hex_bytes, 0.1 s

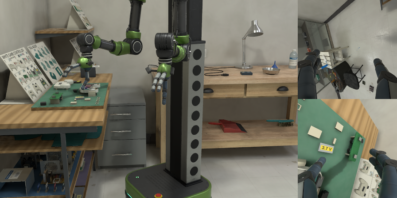R -406 356 1734, -46 76 -47, -64 -65 -42, 108, tips 0 -63 146, 12 62 147, -12 62 147. L 46 343 1353, -17 81 -56, 25 59 77, 126, tips 0 75 145, 12 -74 147, -12 -74 147. Base. Camera 474, 0 26 97, 100 1 0

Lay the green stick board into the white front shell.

80E8448438547B8A2F259800800800800800800800800800800800800800800800000800800800800800800800800800800800800
